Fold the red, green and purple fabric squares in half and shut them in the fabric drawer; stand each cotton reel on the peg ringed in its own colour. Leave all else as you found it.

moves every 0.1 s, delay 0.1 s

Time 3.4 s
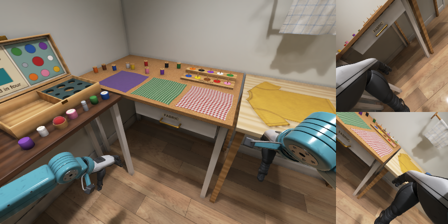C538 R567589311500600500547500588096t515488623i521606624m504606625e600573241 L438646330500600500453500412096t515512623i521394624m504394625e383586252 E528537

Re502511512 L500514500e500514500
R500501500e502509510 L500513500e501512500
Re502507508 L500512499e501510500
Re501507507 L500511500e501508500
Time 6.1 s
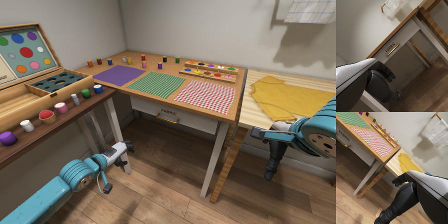C538 R564579306500600500547500588096t515488623i521606624m504606625e599569243 L460631347523586545460551424038t515481625i521428626m504428625e401603246 E528537

L522488519514499493500t500498500i500501500m500501500
L522489519513499493500t500496500i500503500m500501500
L522489519513500493500t500493499i500504499m500502500
L522489519513500493500t499500500i500499500m500499500
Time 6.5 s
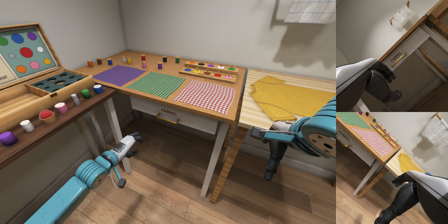C538 R564579306500600500547500588096t515488623i521606624m504606625e599569243 L470626356531573561467569435032t515477624i521430625m504430625e412610249 E528537

L522489520513500494500t500502500
L523489520513500493500
L522489520514500493500
L522489519513499493500
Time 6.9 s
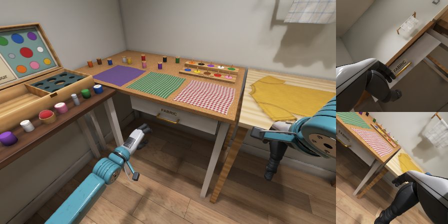C538 R564579306500600500547500588096t515488623i521606624m504606625e599569243 L479620365538556574475583450034t515477624i521429625m504429625e423614255 E528537

L523489519513499493500
L520490517512500494500
L515493514509500496500
L509496508505500498500
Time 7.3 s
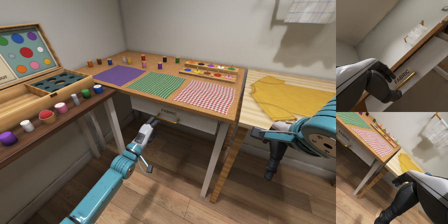C538 R564579306500600500547500588096t515488623i521606624m504606625e599569243 L488615373541537583483593467034t515478624i521429625m504429625e433615263 E528537

L503498503502500499500
L500500501
hold
hold
